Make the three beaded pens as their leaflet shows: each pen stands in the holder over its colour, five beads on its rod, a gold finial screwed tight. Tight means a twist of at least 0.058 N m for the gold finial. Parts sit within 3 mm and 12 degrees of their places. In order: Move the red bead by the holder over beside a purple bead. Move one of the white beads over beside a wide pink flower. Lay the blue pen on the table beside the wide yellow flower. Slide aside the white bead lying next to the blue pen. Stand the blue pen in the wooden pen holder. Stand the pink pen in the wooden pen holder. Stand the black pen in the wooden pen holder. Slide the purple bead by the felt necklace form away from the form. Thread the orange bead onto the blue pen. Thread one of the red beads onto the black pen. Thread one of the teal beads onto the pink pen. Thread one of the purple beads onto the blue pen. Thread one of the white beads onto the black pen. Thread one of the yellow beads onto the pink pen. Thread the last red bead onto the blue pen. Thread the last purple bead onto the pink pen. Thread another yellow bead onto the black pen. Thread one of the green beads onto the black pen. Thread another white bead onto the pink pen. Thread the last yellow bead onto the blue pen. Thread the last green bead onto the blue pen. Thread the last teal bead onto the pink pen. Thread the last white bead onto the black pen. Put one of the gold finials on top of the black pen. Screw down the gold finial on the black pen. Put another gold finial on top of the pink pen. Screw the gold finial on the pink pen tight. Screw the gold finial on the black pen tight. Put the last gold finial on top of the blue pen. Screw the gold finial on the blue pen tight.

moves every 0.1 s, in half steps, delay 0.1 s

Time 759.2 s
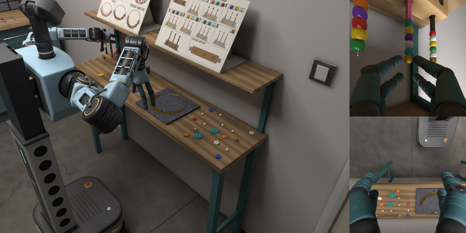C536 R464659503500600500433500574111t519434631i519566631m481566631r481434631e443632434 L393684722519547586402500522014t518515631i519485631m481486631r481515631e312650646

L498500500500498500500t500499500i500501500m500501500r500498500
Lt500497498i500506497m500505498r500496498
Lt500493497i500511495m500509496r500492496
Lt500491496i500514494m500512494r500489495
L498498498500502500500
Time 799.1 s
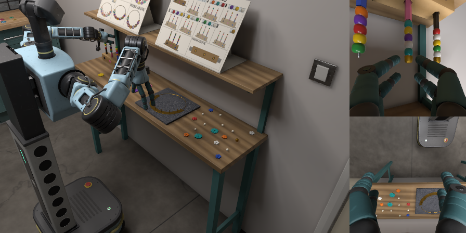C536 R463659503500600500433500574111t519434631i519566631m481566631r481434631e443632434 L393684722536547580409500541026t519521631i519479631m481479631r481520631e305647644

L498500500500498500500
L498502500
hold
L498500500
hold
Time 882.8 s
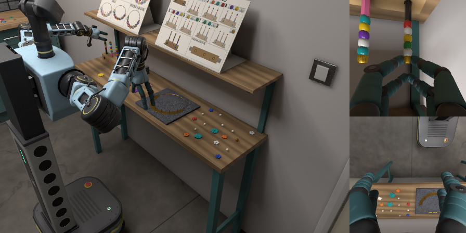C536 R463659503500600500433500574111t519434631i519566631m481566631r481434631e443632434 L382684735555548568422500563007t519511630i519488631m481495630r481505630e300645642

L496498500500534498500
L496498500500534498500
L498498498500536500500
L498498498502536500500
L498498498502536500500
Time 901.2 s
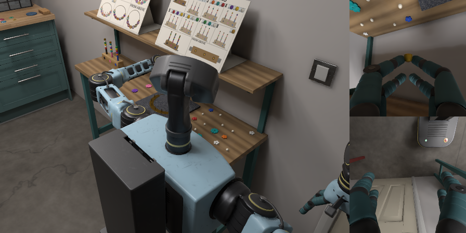C536 R595660360499600500436499577111t519434631i519566631m481566631r481434631e572631292 L521679572581554523473500596010t518513631i519488631m481490629r481510629e428646500

B499520501
B498526501
B498531501
B498536500
B498541501
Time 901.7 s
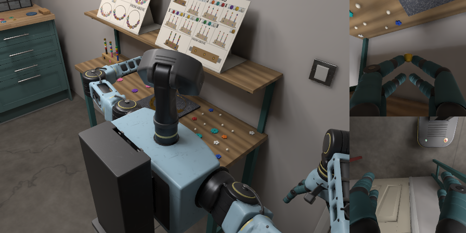C536 R586659370500600500436500577111t519434631i519566631m481566631r481434631e564631301 L511679581581554523472501596010t518513631i519488631m481490629r481510629e420646508

B497546501
B497550501
B497554501
B497558501
B497561501
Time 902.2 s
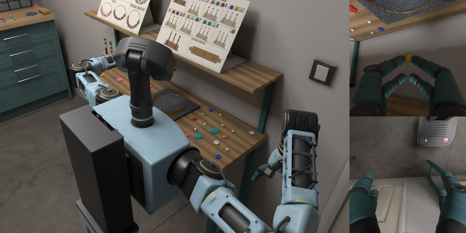C536 R566659392500600500436500576111t519434631i519566631m481566631r481434631e543631324 L490679603581554523472501596010t518513631i519488631m481490629r481510629e397646531

B497564502
B496566502
B496568502
B496569501
B496570501
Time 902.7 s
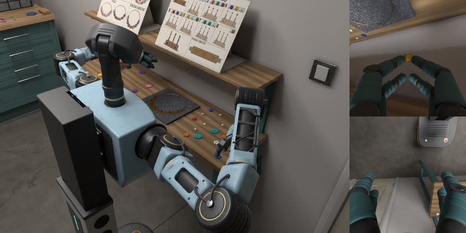C536 R544659416500600500435500576111t519434631i519566631m481566631r481434631e524631345 L467679627581554524471501596010t518513631i519488631m481490629r481510629e377646551

B496570502
B496570502
B496569501
B496568501
B496567502
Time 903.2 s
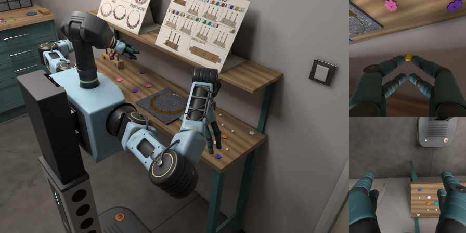C536 R518659444500600500435500576111t519434631i519566631m481566631r481434631e498631373 L440679654581554524471501596010t518513631i519488631m481490629r481510629e351646578

B496565502
B497562501
B497559501
B497556501
B497552501
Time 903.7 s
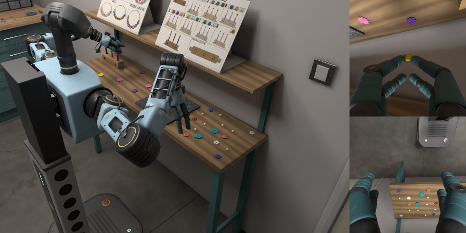C536 R493659471500600500434500575111t519434631i519566631m481566631r481434631e471631402 L414679680580554524471501596010t518513631i519488631m481490629r481510629e322646607

B497547501
B498542501
B498538501
B498533501
B498527501
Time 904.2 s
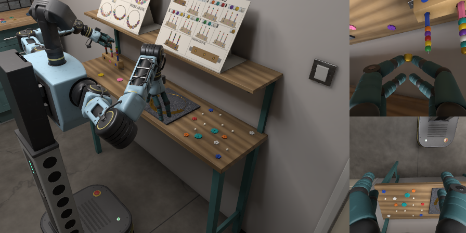C536 R477659487500600500434500575111t519434631i519566631m481566631r481434631e455631418 L398679696580554525470501595010t518513631i519488631m481490629r481510629e306646622

B499522501
B499516500
B500510500
hold
hold
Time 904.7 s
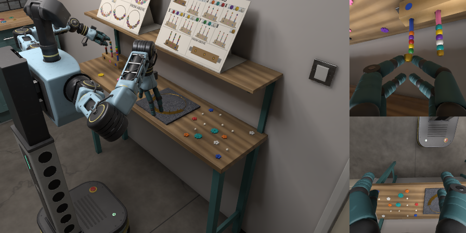C536 R472659492500600500434500575111t519434631i519566631m481566631r481434631e450631424 L392679702580554525470501595010t518513631i519488631m481490629r481510629e301646627

hold
hold
hold
hold
hold
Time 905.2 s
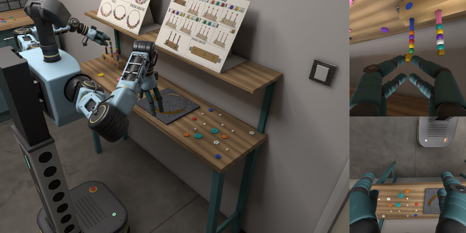C536 R472659492500600500434500575111t519434631i519566631m481566631r481434631e450631424 L392679701580554525470501595010t518513631i519488631m481490629r481510629e301646627

hold
L522498522
L545498549
L565498569502498502500
L569498573
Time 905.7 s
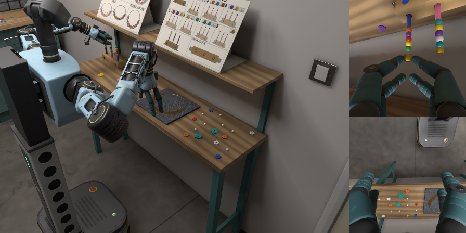C536 R472659492500600500434500575111t519434631i519566631m481566631r481434631e450631424 L396679706580554524470501596010t518513631i519488631m481490629r481510629e305647630

L551498553
Lt500496498i500506498m500502499r500498499
Lt500495498i500507498m500503499r500497499
Lt500496499m500502500r500498500
Lt500497500i500505499m500499501r500501501
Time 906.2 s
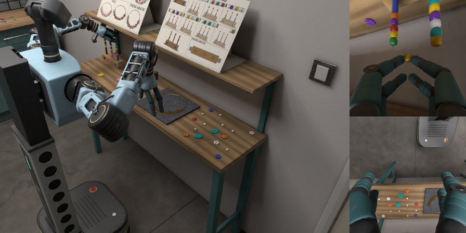C536 R472659492500600500434500575111t519434631i519566631m481566631r481434631e450631424 L404679715580555526470500595009t518513630i519488631m481491629r481509629e318648636

hold
Lt500497499i500505498
L500498498500496500500
L501500490500484500500
L504504482498470498500
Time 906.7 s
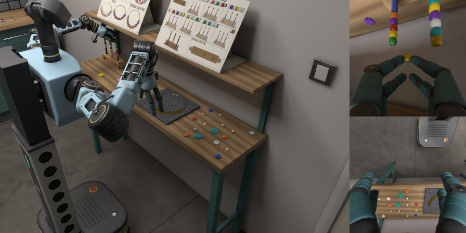C536 R472659492500600500434500575111t519434631i519566631m481566631r481434631e450631424 L404679715579555528467500594010t518513631i519487631m481490630r481510630e317648636

L507504475500458498500
L509506471500454498500
L509504469500454498500
L511504471500456498500
L506500481500468498500
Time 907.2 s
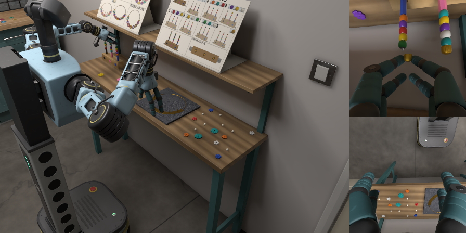C536 R472659492500600500434500575111t519434631i519566631m481566631r481434631e450631424 L405681710568555548442500582010t518513631i519488631m481490630r481510630e311647633

L503498488
hold
hold
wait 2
L498500498
L498504498
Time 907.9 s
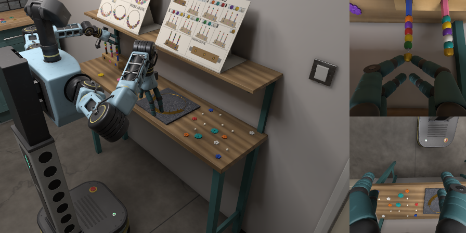C536 R472659492500600500434500575111t519434631i519566631m481566631r481434631e450631424 L406681709563554555434501575010t518513631i519488631m481490630r481510630e310647633

L498506498
L498508498500498500500
hold
hold
hold
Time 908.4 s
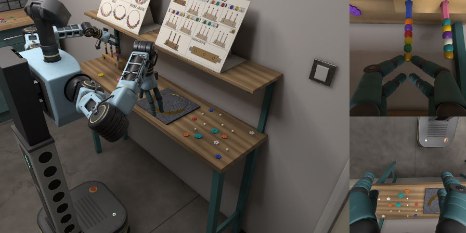C536 R472659492500600500434500575111t519434631i519566631m481566631r481434631e450631424 L406682709563554556433501574010t518513631i519488631m481490630r481510630e310647633

hold
L498500500
L500502502502502500500
hold
L500502500500504500500
